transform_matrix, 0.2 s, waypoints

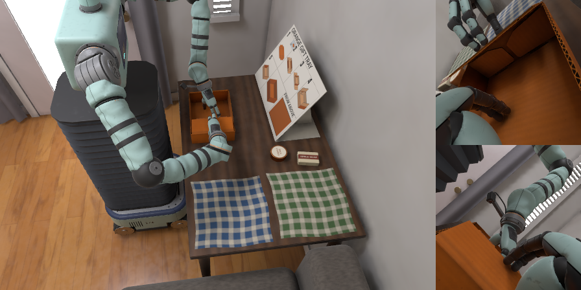R 366 -145 71, 2 57 -82, 3 82 57, 56, tips 13 6 104, 18 73 105, 4 75 105. L 372 -14 14, 1 -2 -100, -47 88 -2, 76, tips 13 5 104, 18 -83 106, 3 -84 105. Base. Camera 290 -987 1063, 7 60 -79, 99 -13 -1
right matrix: -0.999 0.025 0.022 0.366 0.033 0.820 0.572 -0.145 -0.003 0.572 -0.820 0.071; gripper: 0.056; thumb: 0.013 0.006 0.104; index: 0.018 0.073 0.105; middle: 0.004 0.075 0.105
left matrix: -0.882 -0.471 0.014 0.372 -0.472 0.882 -0.015 -0.014 -0.005 -0.020 -1.000 0.014; gripper: 0.076; thumb: 0.013 0.005 0.104; index: 0.018 -0.083 0.106; middle: 0.003 -0.084 0.105
base: 0.000 0.000 0.000

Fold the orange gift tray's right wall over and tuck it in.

right matrix: -0.999 0.030 0.015 0.366 0.034 0.897 0.440 -0.145 0.000 0.441 -0.898 0.069; gripper: 0.019; thumb: 0.014 0.031 0.101; index: 0.018 0.058 0.104; middle: 0.004 0.066 0.104
left matrix: -0.883 -0.470 0.004 0.372 -0.470 0.883 -0.006 -0.014 0.000 -0.007 -1.000 0.010; thumb: 0.012 0.004 0.105; index: 0.018 -0.084 0.105; middle: 0.003 -0.087 0.106
